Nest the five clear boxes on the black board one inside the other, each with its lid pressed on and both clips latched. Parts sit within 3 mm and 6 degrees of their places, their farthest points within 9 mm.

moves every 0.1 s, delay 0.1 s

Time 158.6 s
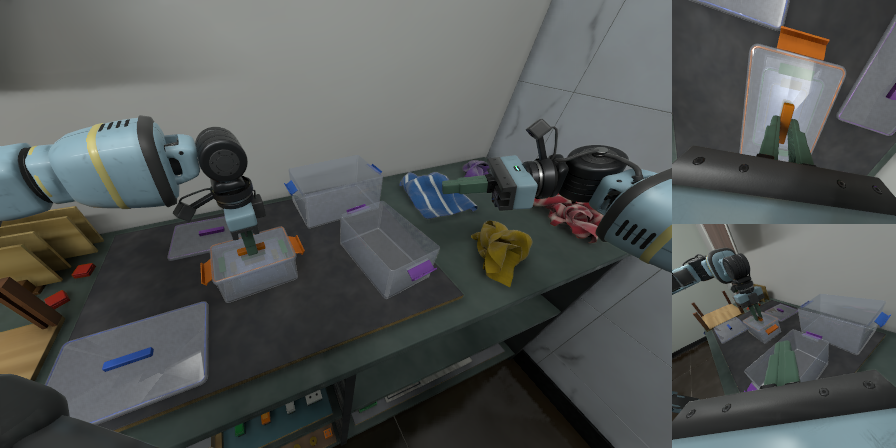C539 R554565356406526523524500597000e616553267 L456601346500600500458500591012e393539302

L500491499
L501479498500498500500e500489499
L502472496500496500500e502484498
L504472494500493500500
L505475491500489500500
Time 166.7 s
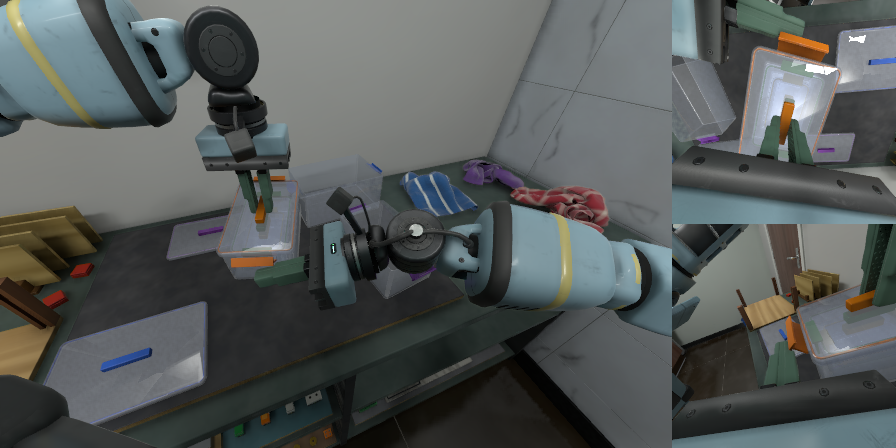C539 R475572306404527494494500600000e598552278 L472565335500600501400500493012e402519302

R499486512
R500488518
R500489520
R500489521
R500490518
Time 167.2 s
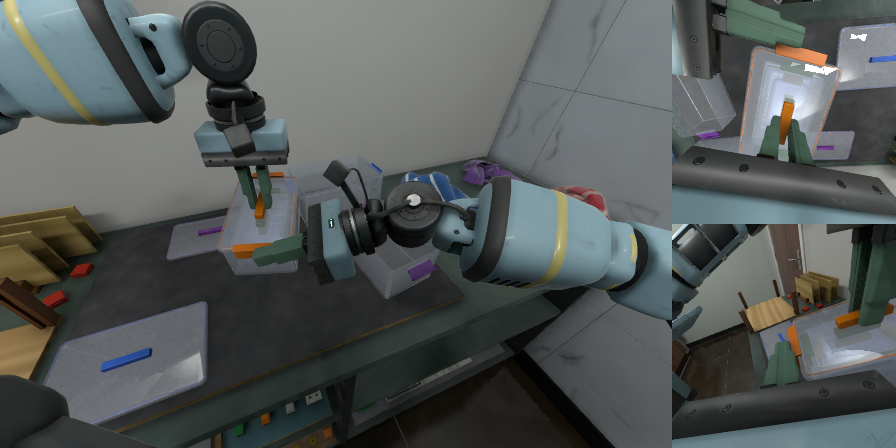C539 R474566311404528491491501600000e596549280 L471564337500600502400500492012e402518301

hold
R501493514
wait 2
R501494513
R501495511
R502497508
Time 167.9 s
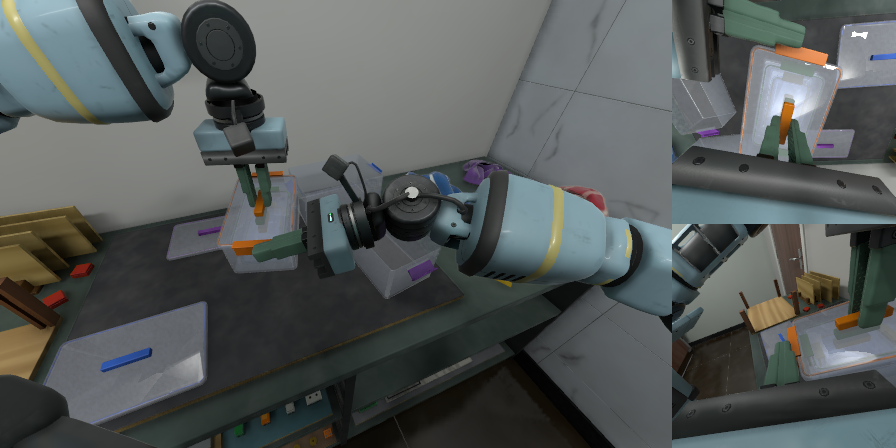C539 R474566312405528490490501599000e594549280 L471564337500600503400500492012e402518301

R502498504
R503500500
R504502496
R508504493
R514505491e515500492
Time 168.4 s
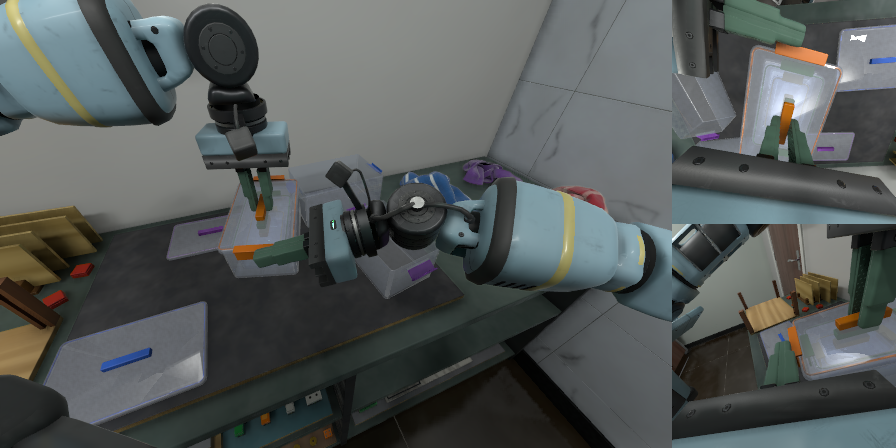C539 R475566310404527493493500600000e597549279 L472565335500600501400500492012e402518302

R523505491e522501488 L500499499497501500500
R532504494e527505484 L500499499494500500500
R535504497e527507482 L501500502490500500500
R534501499e523505483 L501499505488500500500
R526502500 L500501506486500501500
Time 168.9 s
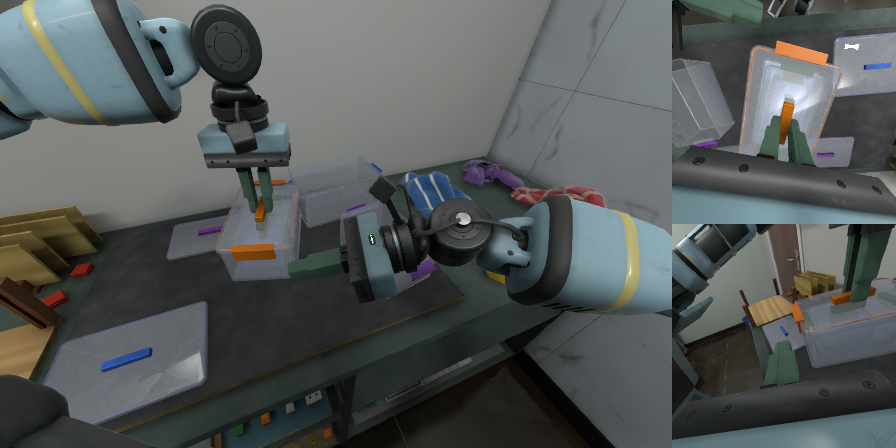C539 R489569307404527494494500600000e609551272 L472565335500600492400499493012e404519303

R516501500 L500501505486500501500
R507500500 L500500502495500500500
L500499498505500500500
L499498497506500500500
hold
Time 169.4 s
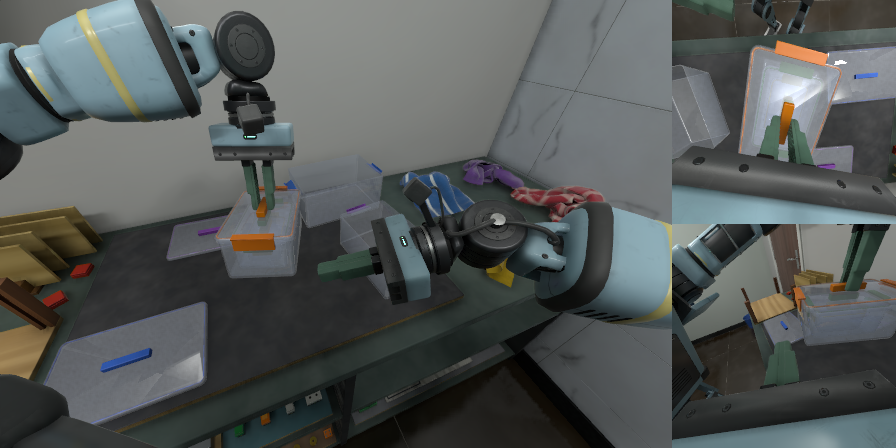C539 R497569306404527494494500600000e615552268 L472566337499598479400498493012e408521305

hold
hold
hold
L500500501495500499500
L499500503492500498500
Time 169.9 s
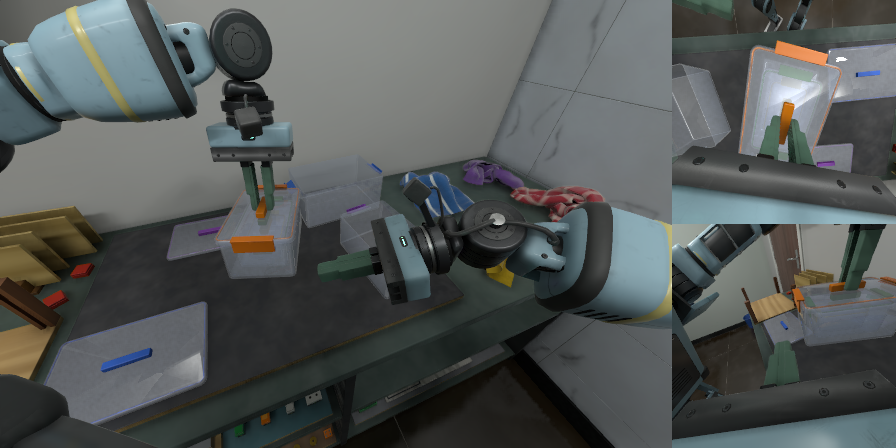C539 R497569307404527494494500600000e615552268 L472565336499598481400498493012e408521305

L499500500501500499500
L500499496511500501500e490492493
L500498495509500501500e491492493
L501498497503500500500
hold
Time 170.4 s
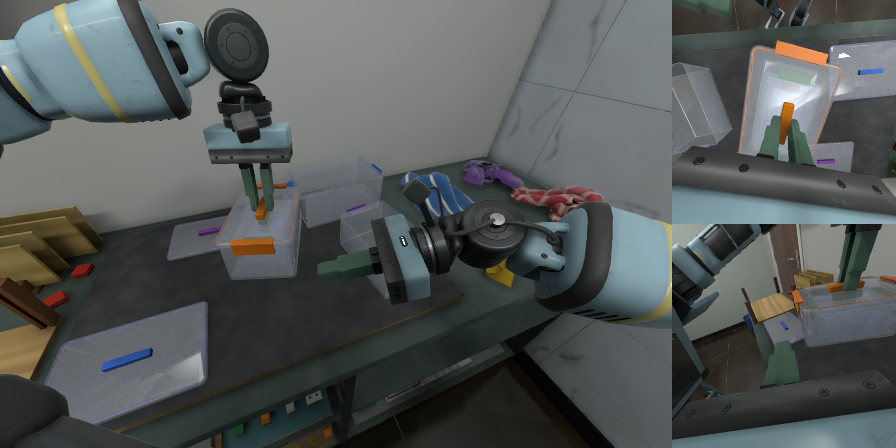C539 R497569307404527494494500600000e615553268 L472566336500599485400499493012e406520304

hold
hold
L499500503493500499500
L498500505488500498500
L499500502497499499500
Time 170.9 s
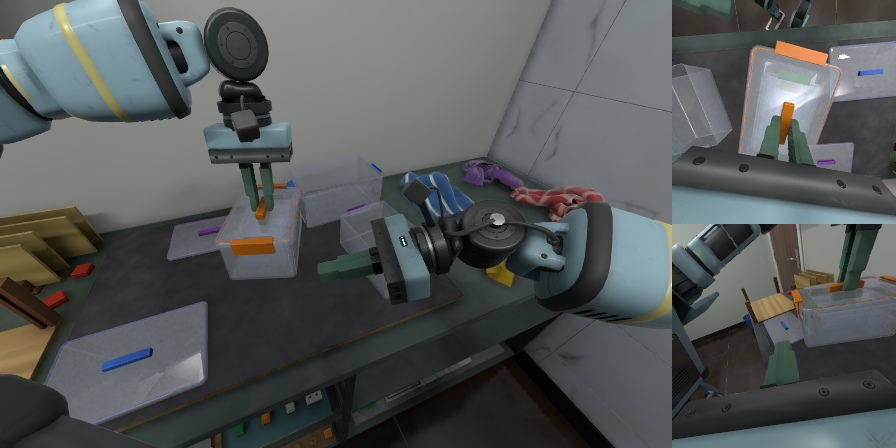C539 R497569307404527494494500600000e615553268 L472565336501598481400499493012e407521305

L501499496509500501500
L501498495509500501500
L500498498
L500500500500500500500
L500500501
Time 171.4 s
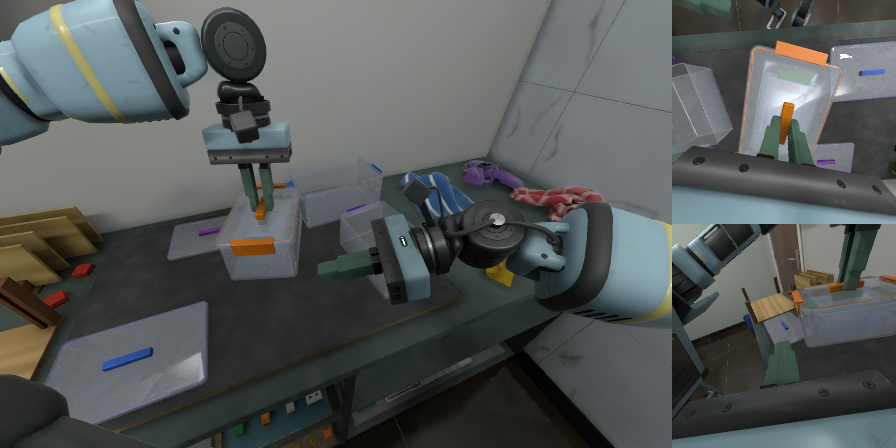C539 R497569307404527494494500600000e615553268 L472565336501599485400500493012e406520304

L500499500
hold
L500499499
hold
hold
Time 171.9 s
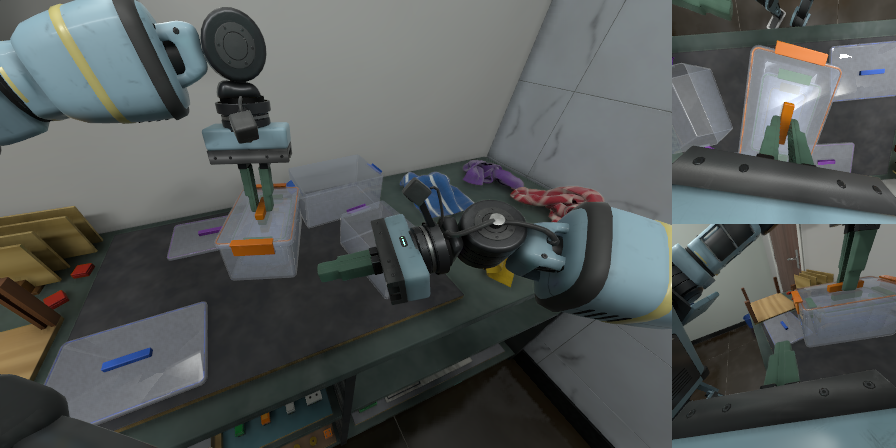C539 R497569307404527494494500600000e615553268 L472565336501599485400500493012e406520304

L499500503493500499500
L499500505488500498500
L500500502498500500500
L501499496511500502500e492491493
L501498491517500502500
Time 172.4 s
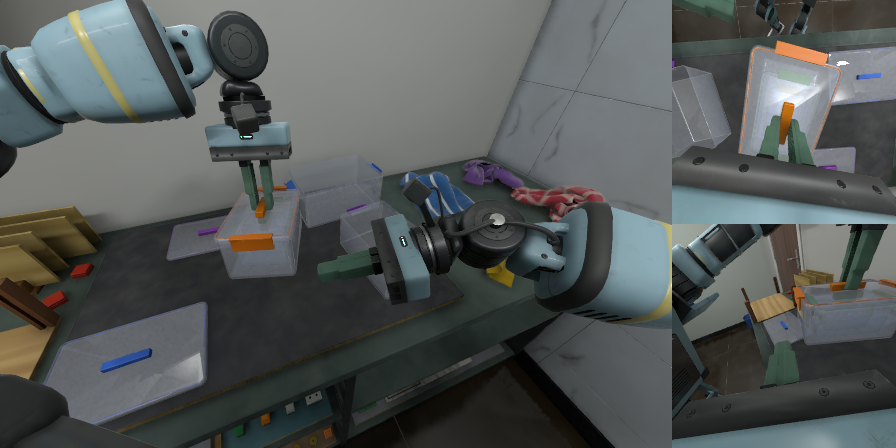C539 R497569306404527494494500600000e615552267 L471566336501598480400500493012e407522305

L501498491517500502500
L501499493516500502500
L501500495513500502500
L500499498504500501500
L500499502494500499500
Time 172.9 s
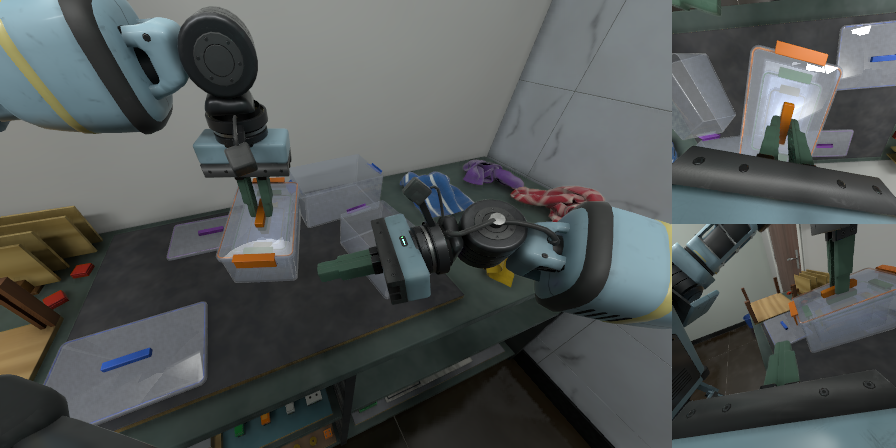C539 R497569306404527494494500600000e615552268 L472565333497600508400498493012e402517301

L500499505489500498500
L499499506488500499500
L499499504492500499500
hold
hold
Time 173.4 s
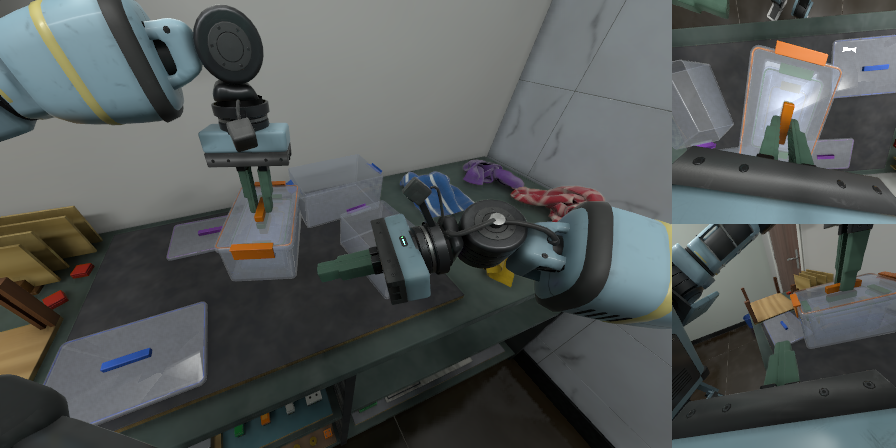C539 R497569306404527494494500600000e615552268 L472565335500600491400499493012e404519303

hold
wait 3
L500500501
hold
hold
hold
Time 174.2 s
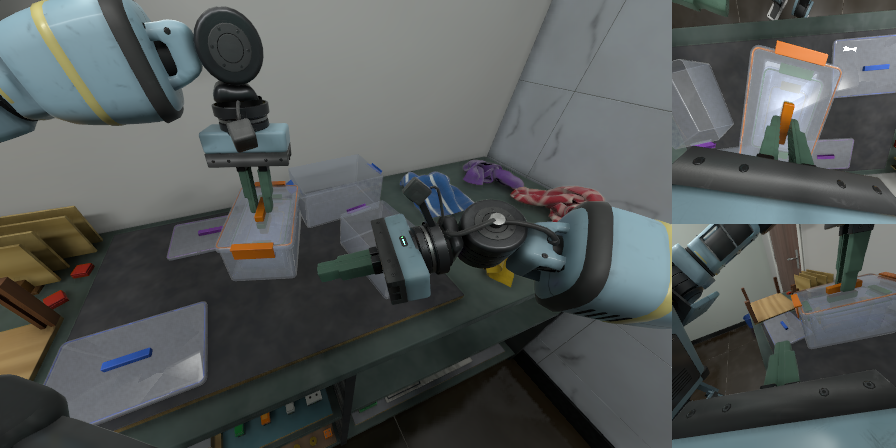C539 R497569306404527494494500600000e615552268 L472565335500600492400499493012e404519303

R505500502500501500500 L501498500
R510500505500503500500 L501496500
R518500509500505500500 L500496499
R525500513500506500500 L500497499
R529500515500507500500 L500497500
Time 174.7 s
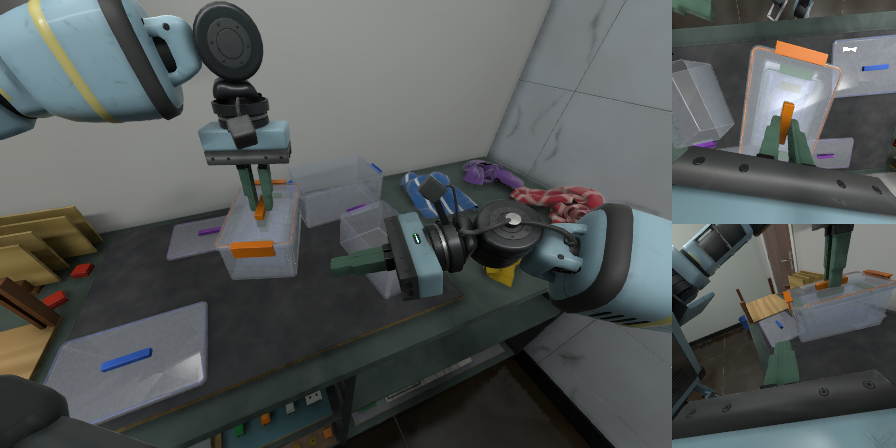C539 R503569310404527499499500600000e617552265 L472564335500600492400499493012e404519303

R528500514500507500500 L500496500
R521500510500506500500
R512500506500504500500
R505500503
hold
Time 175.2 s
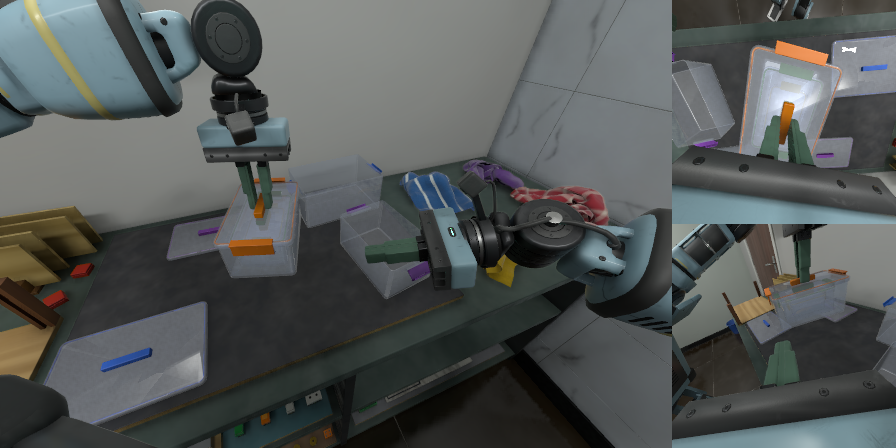C539 R514569315404527509509500600000e624553259 L472563335500600492400499493012e404519303

hold
hold
B501499500
B505495500
B510490500
B515484500
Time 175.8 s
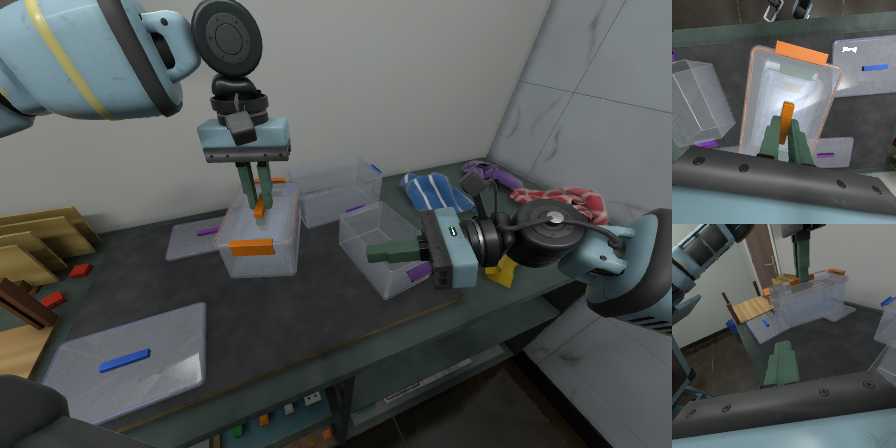C539 R514569316404527509510500600000e624553259 L472563335500600492400500493012e404519303

L502500501500500501500 B520480501
Le501496499 B525475501
R501500501 B528472501
L502499501 B531469500
B533467500
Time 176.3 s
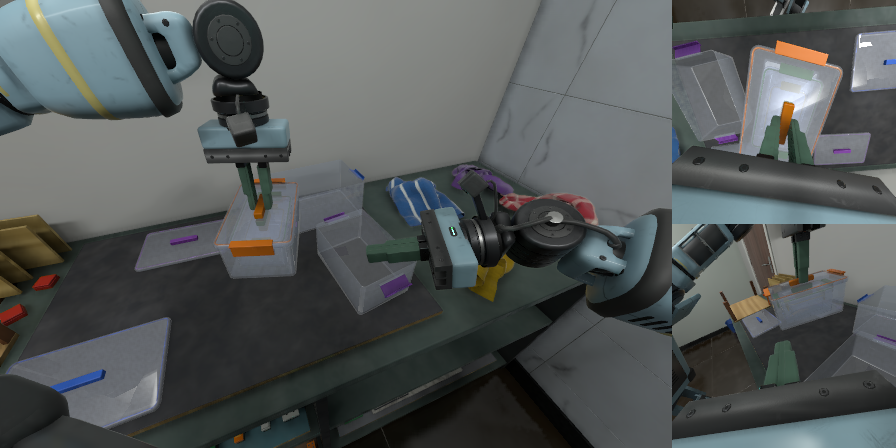C539 R514569316404527509510500600000e622553257 L472564335499600492400499493012e403518301

B535465501
B535464501
B535464501
B534465501
B533467501
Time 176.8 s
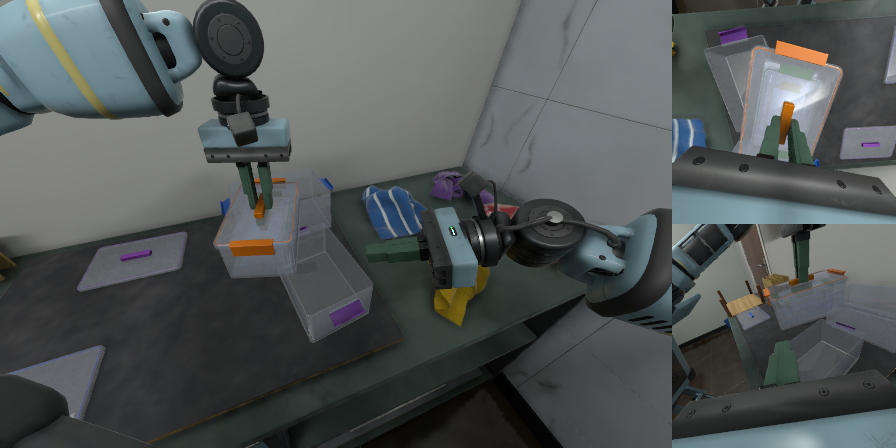C539 R514569316404527509509500600000e622553257 L472564335499600492400499493012e402518301

B531469501
B528472501
B524476500
B519481500
B514485500
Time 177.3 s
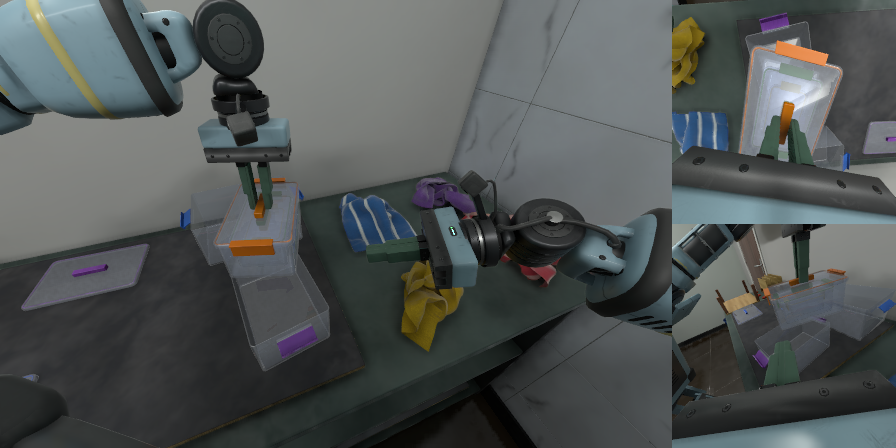C539 R514569316404527509509500600000e622553258 L472564335499600492400499493012e403518301

B510490500
B505495500
hold
hold
hold
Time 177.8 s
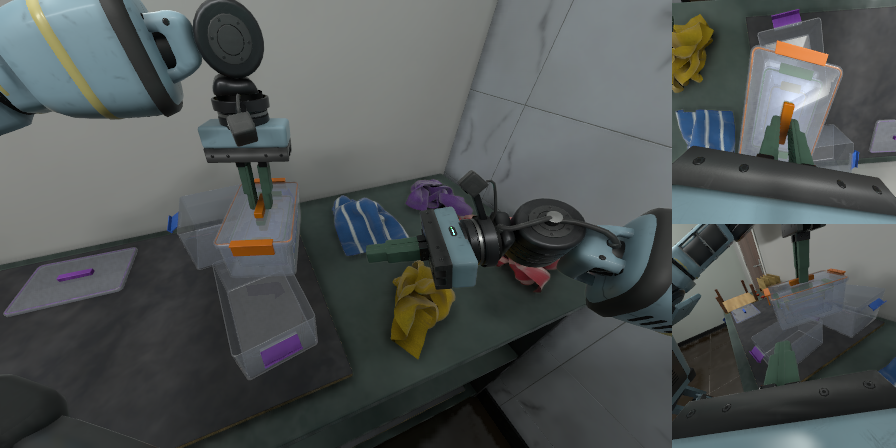C539 R514569316404527509509500600000e624553259 L472564335499600492400499493012e405518303

hold
hold
hold
hold
L499500498500498500500
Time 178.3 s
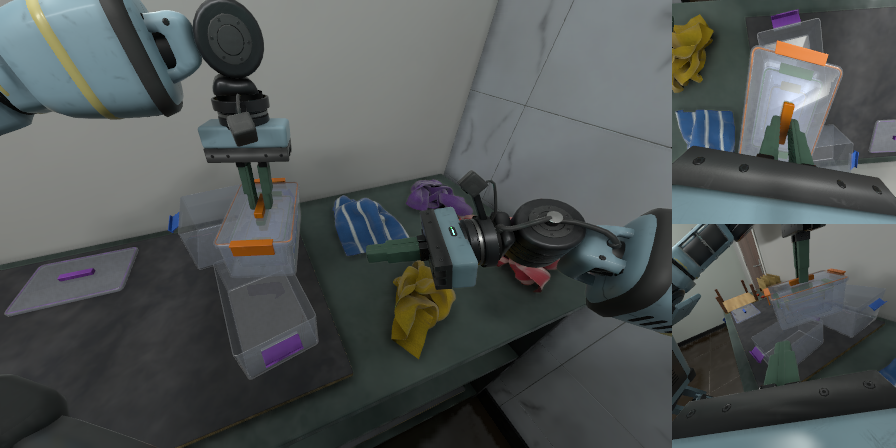C539 R514569316404527509509500600000e624553259 L472564335499600492400499493012e405518303

L499502495500496500500
L498504491500494500500
L497505488500491500500
L496507484500487500500
L496509481500485500500
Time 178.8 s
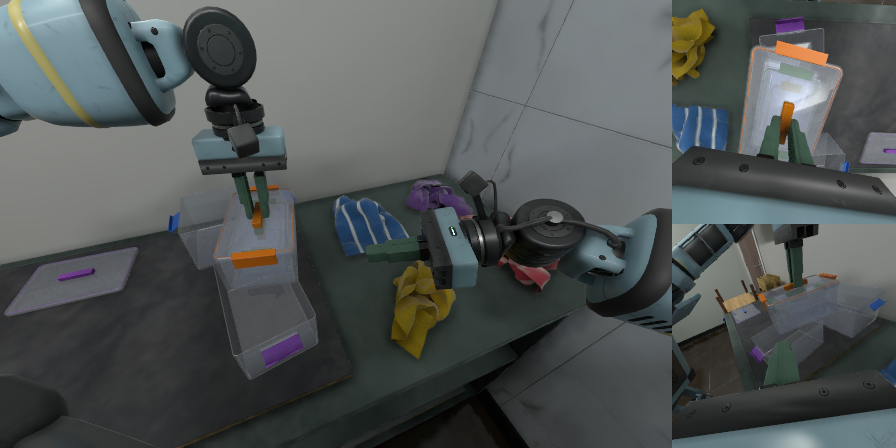C539 R514569316404527509509500600000e624553259 L471566331500600492402499481012e402519301

L496510481499484500500
L496510481499485500500
L496509484500488499500
L497507488500490500500
L498504493500493500500
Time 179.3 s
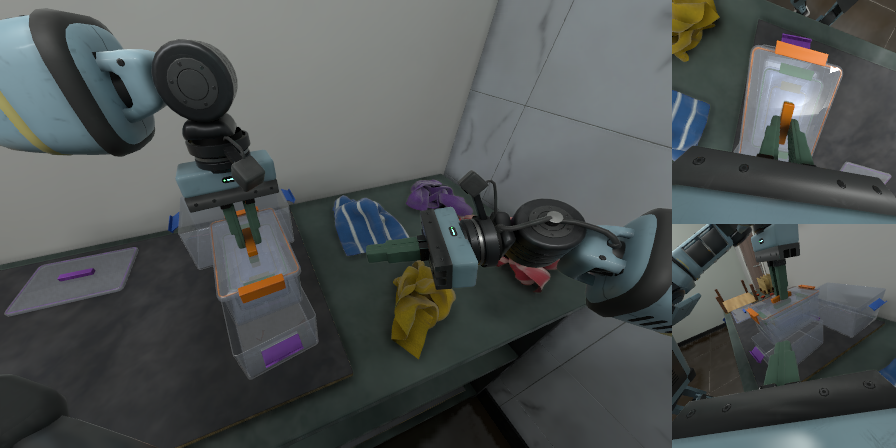C539 R514569316404527509509500600000e624553259 L469571321503600492411499455012e395520298

L499503496500497500500
hold
hold
hold
L500502500e500498499
L500507500e501499500
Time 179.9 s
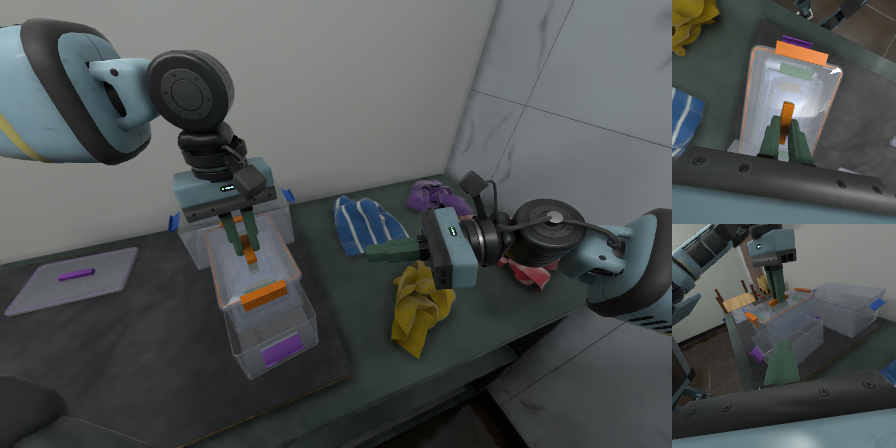C539 R514569316404527509509500600000e624553259 L468573319503600492413499451012e394521297

L500515499
L500523499
L500531500500499500500
L500534500
L500533500
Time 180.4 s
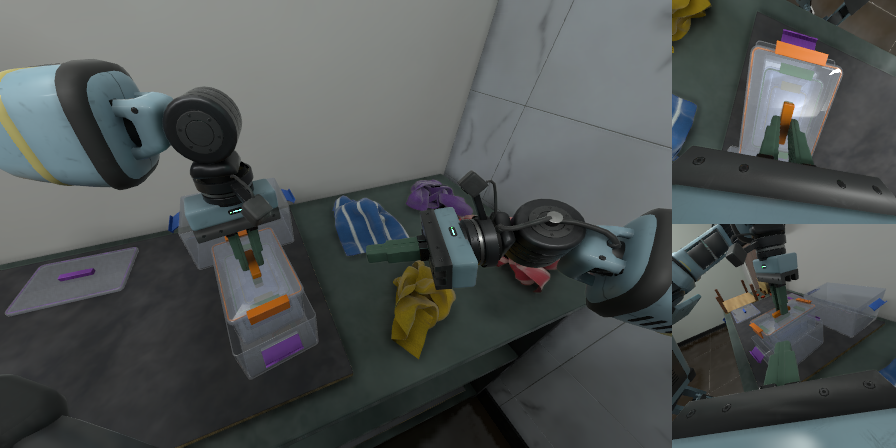C539 R514569316404527509509500600000e624553259 L468583319503600493413499451012e393525298

L500530500e500509503
L500522500
L500514500
L500508500
L500504500
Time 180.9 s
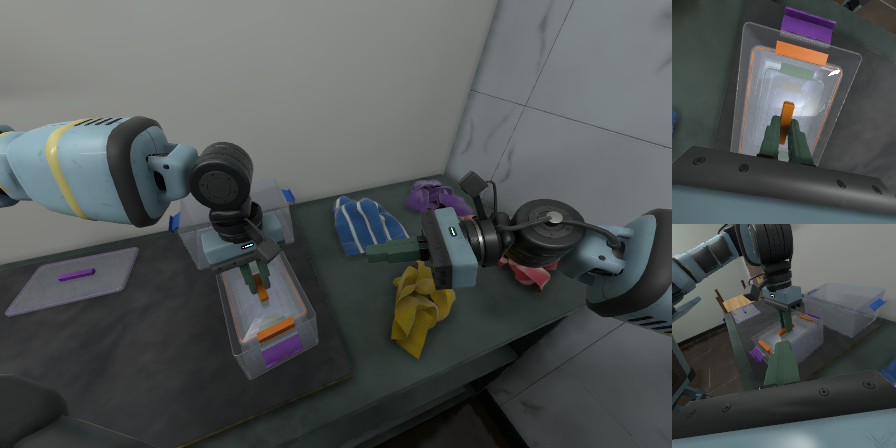C539 R514569316404527509509500600000e624553259 L468598319503600493413499451012e393530300

L500502499
hold
hold
hold
L500500500500500500520
hold
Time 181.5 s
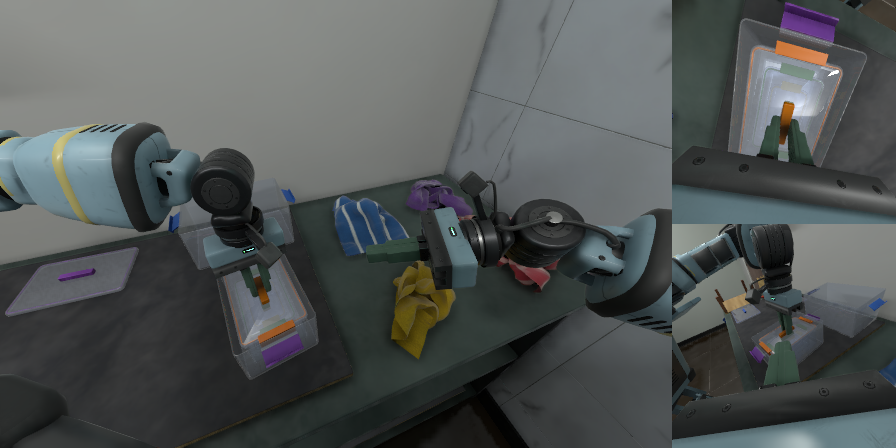C539 R514569316404527509509500600000e624553259 L468599319503600493413499451012e394531301

hold
hold
L500499500
L500498500
L499494501
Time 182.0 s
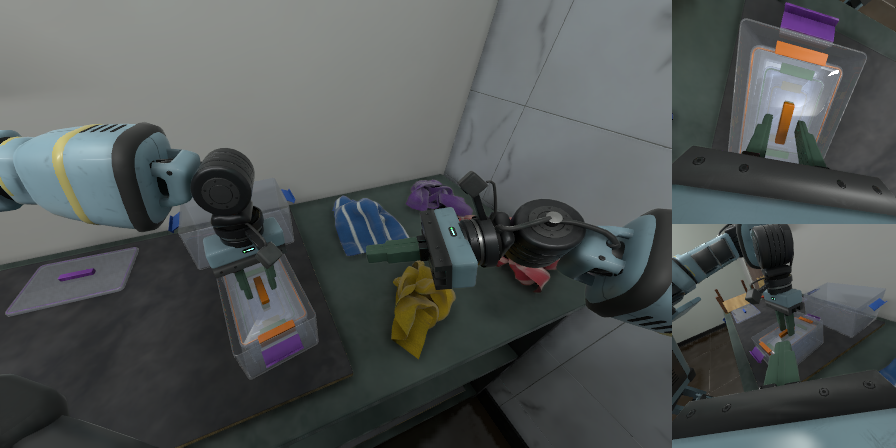C539 R514569316404527509509500600000e624553259 L468599319503600493413499451032e394531301

L497488501
L492484501500497500500
L485483503500494500500
L476485505500492500500
L468491507500489501500
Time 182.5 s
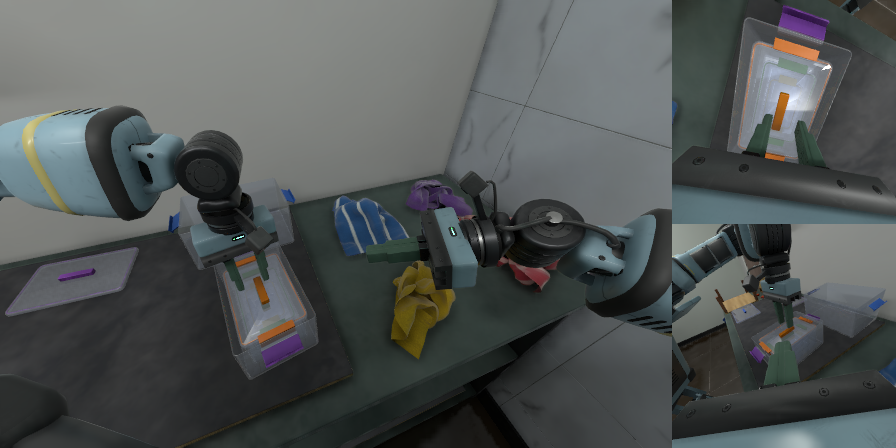C539 R514569316404527509509500600000e624553259 L465593320504600493415499447032e390529298

L463496508500487501500e475504479
L460499508501486501500e474504476
L458500508501486501500
L457501508500485502500
L456504509500484502500
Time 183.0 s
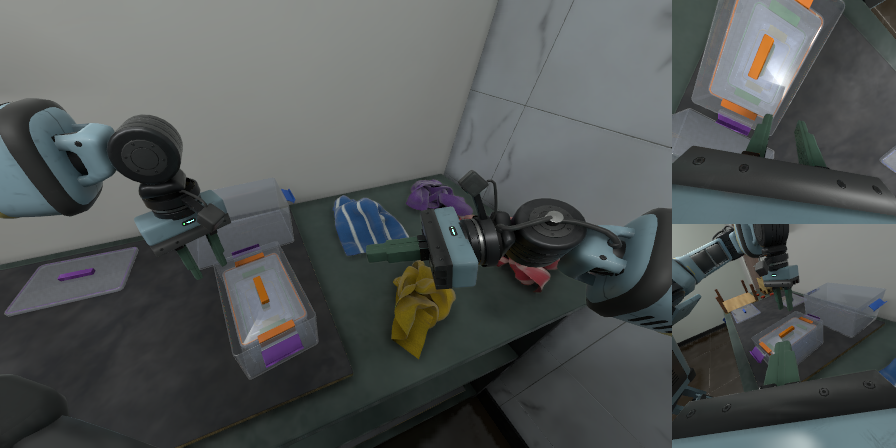C539 R514569316404527509509500600000e624553259 L444590324504600495430499428032e376532285

L455506510501484501500
L454509509501484501500
L452510509500484502500
L451511510500483502500
L450512511501483501500
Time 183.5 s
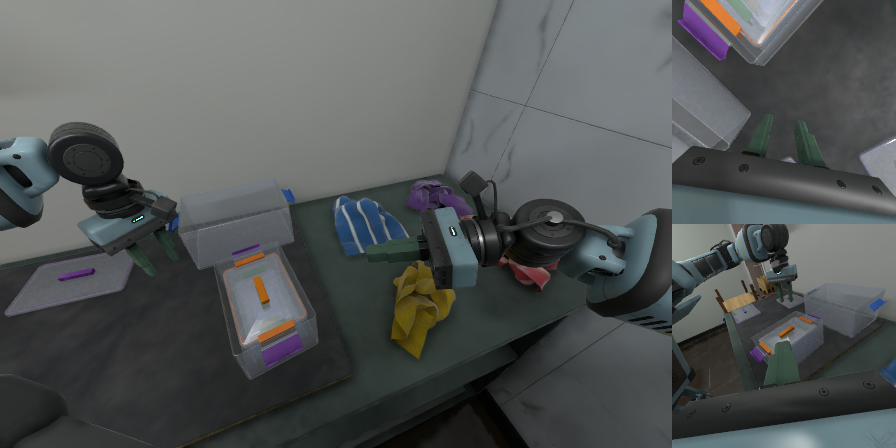C539 R514569316404527509509500600000e624553259 L418594328503600496456497410032e366540272

L450513510501483501500
L450512510501483502500
L451512510501483502500
L451512510501483501500
L450512510501483501500
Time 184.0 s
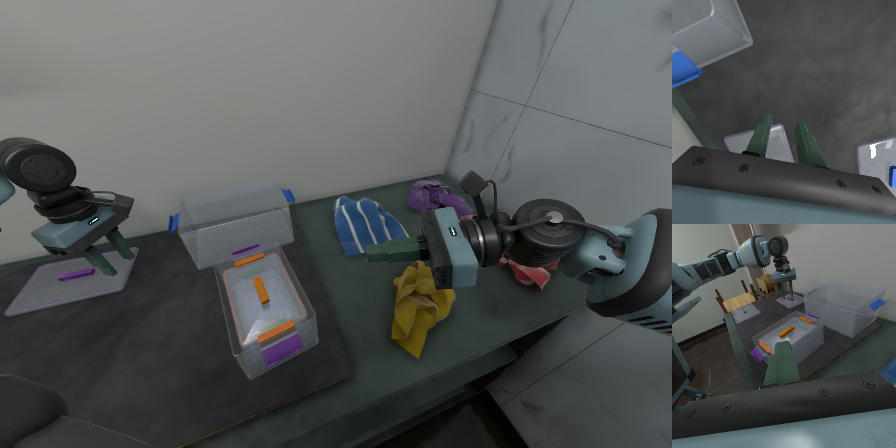C539 R514569316404527509509500600000e624553259 L390600333501600498488498401032e361546263

L451512510501482502500
L452512510500483502500
L453512509500484501500
L460512508501486501500
L469511506501489502500
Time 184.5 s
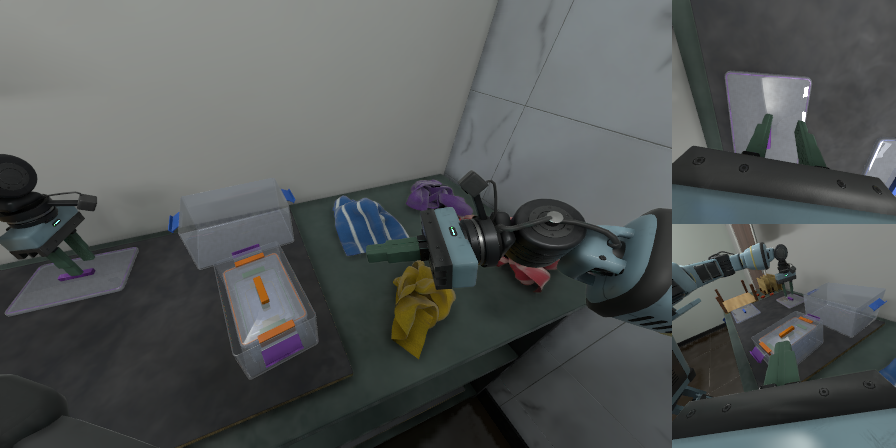C539 R514569316404527509509500600000e624553259 L363607338500600498520498402032e361547262

L479509505501493501500
L489506503500496501500
L496504502
hold
L500500500501500500500
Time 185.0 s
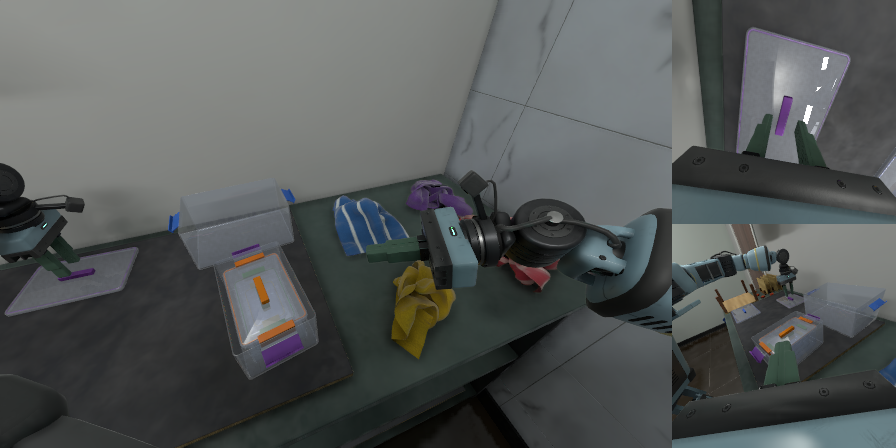C539 R514569316404527509509500600000e624553259 L352612340498600499533500405032e362547264

Le499497499
hold
hold
hold
hold
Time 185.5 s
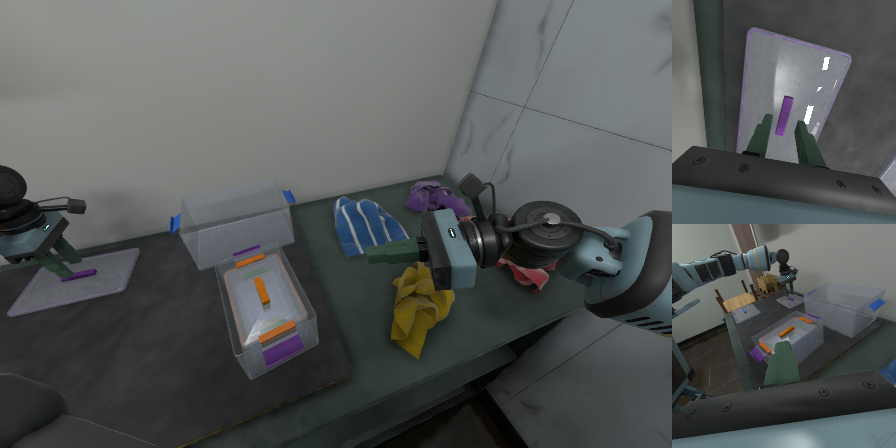C539 R514570316404527509509500600000e624554259 L352613340498600500533500405032e362547264

hold
L500500499
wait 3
L499503500
L499507500499500500500
L499510500
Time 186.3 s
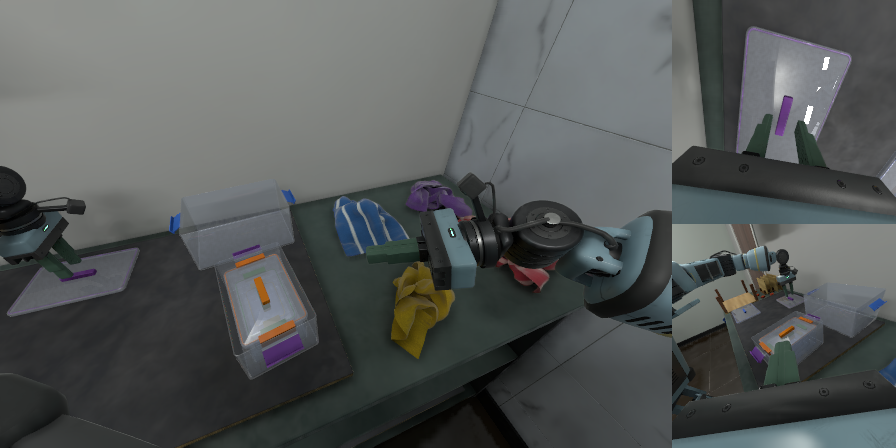C539 R514570316404527509509500600000e624553259 L352613340498600500533500405032e362547264

L499511501
L499510500
L500508500
hold
hold
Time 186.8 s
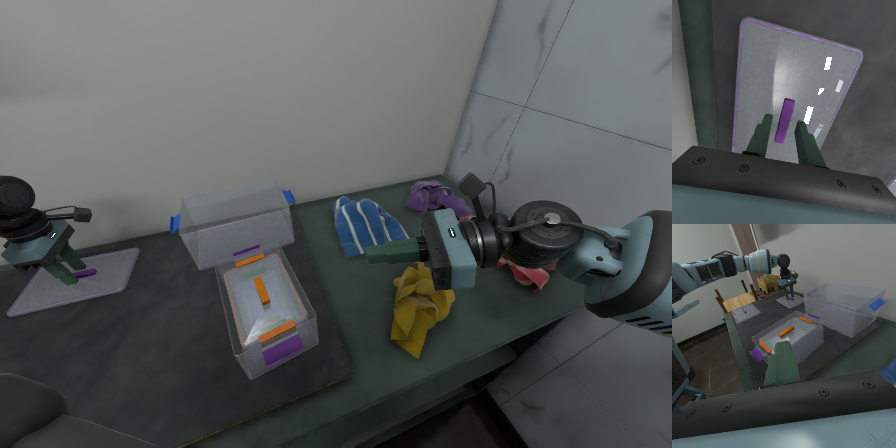C539 R514570316404527509509500600000e624553259 L352618340498600499533499405032e362548266

L500500500500500500468
hold
hold
hold
hold
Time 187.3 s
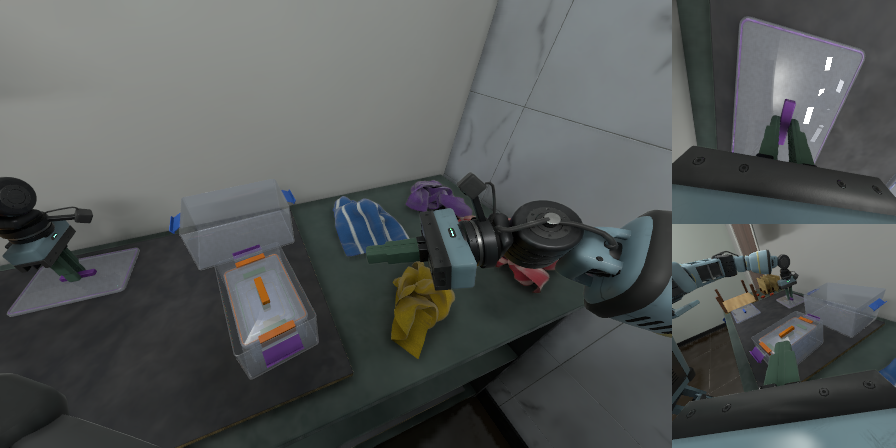C539 R514570316404527509509500600000e624553259 L352619340498600499532499405013e362548266

hold
L501497500
L502493500500501500500
L507487499500503500500
L514480497500505500500
L522472496500507500500
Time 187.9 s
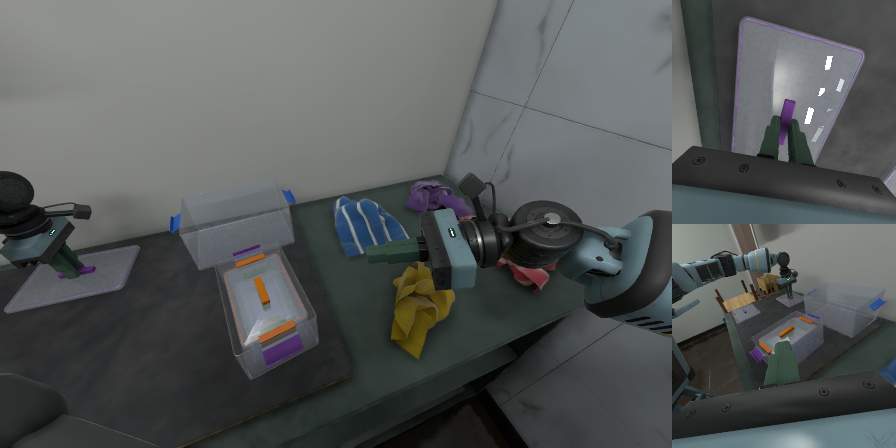C539 R514570316404527509509500600000e624553259 L354614340498600499530499404012e362548265

L528468494500509499500
L533465494500511499500
L535465493500512500500
L537466493500513500500
L539469492499514500500
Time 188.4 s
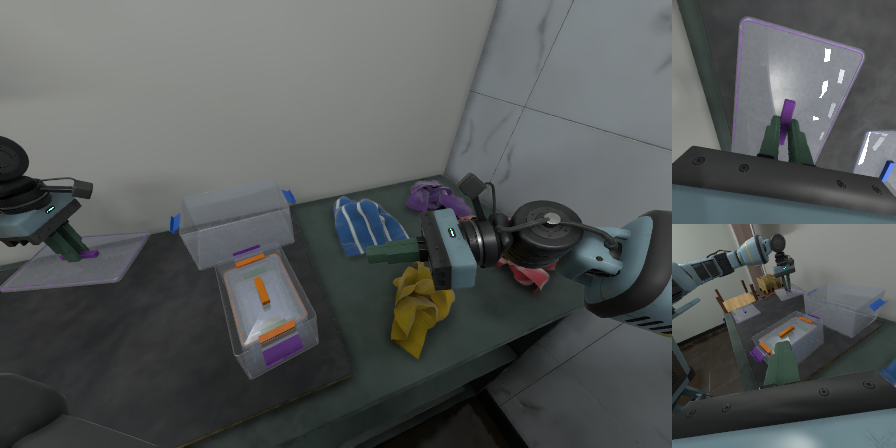C539 R514570316404527509509500600000e624553259 L371596337498600500510500401012e360546261

L541475492499514500500
L542482492499514499500
L544489492500515499500
L547494491500516500500
L548498491500517500500e507493514
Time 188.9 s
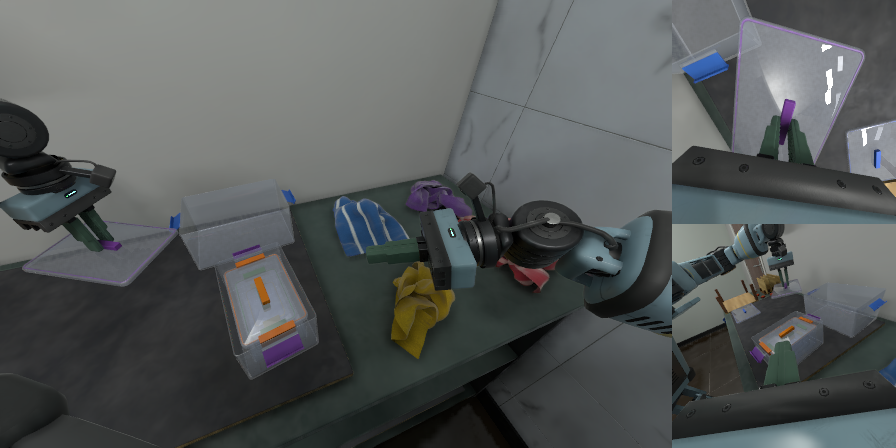C539 R514570316404527509509500600000e624553259 L395585333498600500482500402012e362544264

Re500499500 L549500491500517499500e508491515
L549501490499517499500e510491518
L547500490499517500500e511493520
L546499491500516500500e513491521
L545500491500515499500e515492522
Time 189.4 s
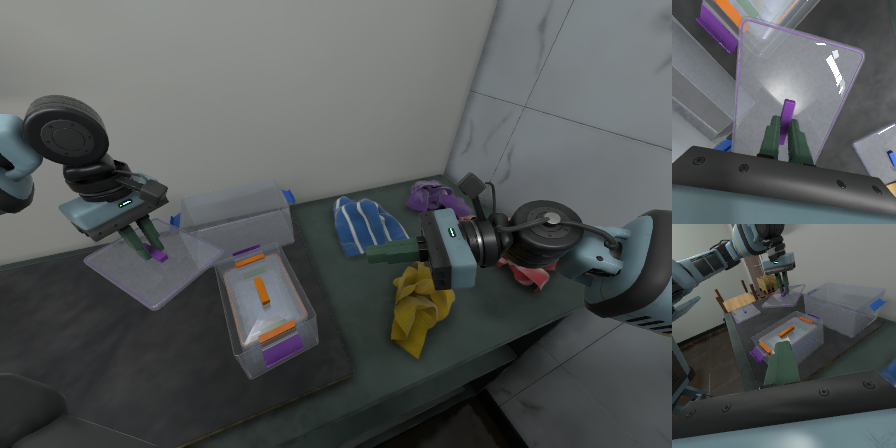C539 R514570316404527509509500600000e624553259 L422585328498600500451499413012e367540274

L543500492500515499500e516492522
L542501492500515500500e518492523
L543503492500515500500e521490524
L545506491500515500500
L546507491500515499500
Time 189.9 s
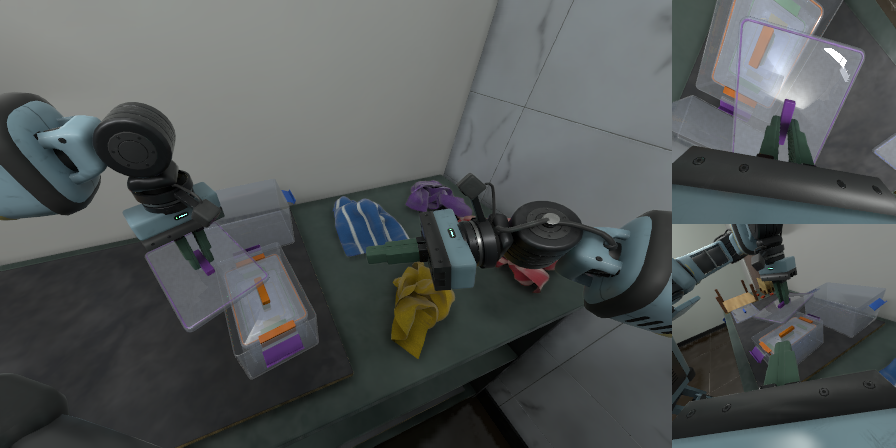C539 R514570316404527509509500600000e624553259 L446586324499600500428499430012e377535287

L544509491500515499500
L537509493500513500500
L529509494500510500500e521498516
L518507496500506499500e513499509
L509504498500503499500e506499504
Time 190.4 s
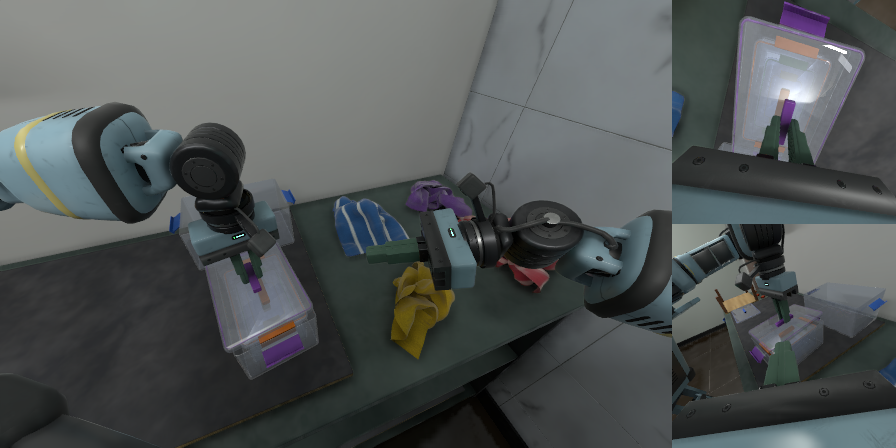C539 R514570316404527509509500600000e624553259 L467591320499600500414500449012e391533300

hold
L500500500500501500500
hold
hold
L500503500
